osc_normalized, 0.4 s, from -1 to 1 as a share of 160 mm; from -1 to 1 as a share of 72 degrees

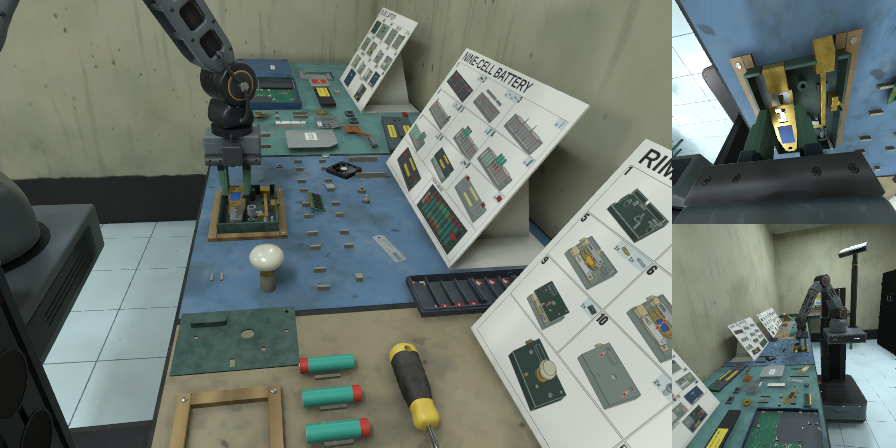R 279 -316 852, -1 0 -100, -1 -100 0, 27. Base. Camera -488 -370 1225, 85 -15 -51, -15 -99 4

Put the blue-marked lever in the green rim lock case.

[0.002, 0.003, -0.037, 0.000, 0.000, 0.000, 0.62, 0.000, 0.000, 0.000]
